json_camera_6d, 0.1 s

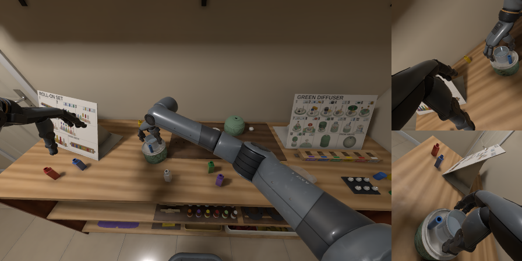R -217 45 658, 0 73 68, -96 -19 22, 72, tips 17 3 124, 28 92 125, 6 92 125, -13 40 66. L -417 19 436, -1 73 68, -3 68 -73, 96, tips 17 13 122, 29 -106 123, 6 -107 125, -18 -107 121. Base. Head 2 43. Camera 603, 0 -73 -68
{"right": {"position": [-0.217, 0.045, 0.658], "rotation": [-0.291, 0.650, -0.702, -0.957, -0.194, 0.217], "gripper": 0.072, "thumb": [0.017, 0.003, 0.124], "index": [0.028, 0.092, 0.125], "middle": [0.006, 0.092, 0.125], "ring": [-0.013, 0.040, 0.066]}, "left": {"position": [-0.417, 0.019, 0.436], "rotation": [1.000, 0.027, -0.015, -0.029, 0.679, -0.734], "gripper": 0.096, "thumb": [0.017, 0.013, 0.122], "index": [0.029, -0.106, 0.123], "middle": [0.006, -0.107, 0.125], "ring": [-0.018, -0.107, 0.121]}, "base": [0.000, 0.000, 0.000], "head": [0.029, 0.752]}

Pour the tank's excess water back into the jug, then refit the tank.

{"right": {"position": [-0.217, 0.045, 0.657], "rotation": [-0.292, 0.651, -0.701, -0.957, -0.195, 0.217], "gripper": 0.076, "thumb": [0.017, 0.000, 0.124], "index": [0.028, 0.093, 0.125], "middle": [0.006, 0.092, 0.125], "ring": [-0.013, 0.041, 0.067]}, "left": {"position": [-0.417, 0.019, 0.436], "rotation": [1.000, 0.027, -0.015, -0.029, 0.679, -0.734], "gripper": 0.096, "thumb": [0.017, 0.013, 0.122], "index": [0.029, -0.106, 0.123], "middle": [0.006, -0.107, 0.125], "ring": [-0.018, -0.107, 0.121]}, "base": [0.000, 0.000, 0.000], "head": [0.028, 0.752]}
